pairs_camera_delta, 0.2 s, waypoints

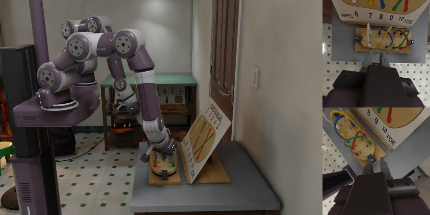R 26 198 1140, 25 64 73, 87 18 -45, 24. L -70 82 1358, 52 84 17, -10 26 -96, 24. Base. Camera 1433, -1 -96 -27

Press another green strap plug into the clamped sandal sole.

R: position x=-36 y=-15 z=-46 rotation rx=-3.4 ry=+24.0 rz=+10.3 | L: position x=+15 y=-80 z=+55 rotation rx=+0.6 ry=-0.7 rz=+0.2 | base forward=+0 left=-1 turn_left=+0.0
